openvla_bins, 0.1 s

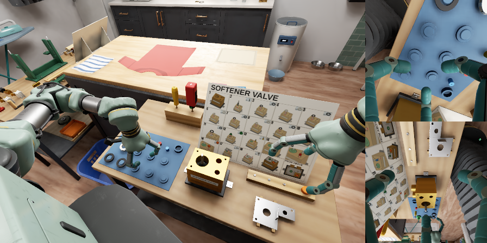R 288 104 435, -18 60 78, -79 39 -48, 110, tips 0 -63 147, 55 31 147, -55 31 147. L -152 135 671, 8 69 72, -60 -54 59, 51, tips 0 34 134, 29 -17 135, -29 -17 135. Base. Camera 651, -8 -69 -72

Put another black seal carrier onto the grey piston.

128 128 128 128 128 128 197 128 128 128 128 128 128 128 128 128 112 131 136 128 128 128 92 128 128 128 128 128 128 128 128 128 128 128 128
